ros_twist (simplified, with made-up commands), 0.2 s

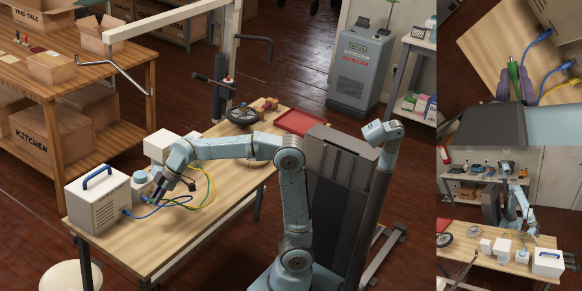R 365 -378 128, 50 -19 -84, -36 -93 0, 14. Base. Camera 1273 532 1174, -67 -50 -54, -62 78 6

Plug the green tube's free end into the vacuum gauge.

twist: {linear: {x: -0.233, y: -0.032, z: 0.105}, angular: {x: -0.06, y: -0.01, z: -0.77}}
gripper: {position: 0.000}
cmd_vel: {linear: {x: 0.000, y: 0.000}, angular: {z: 0.00}}
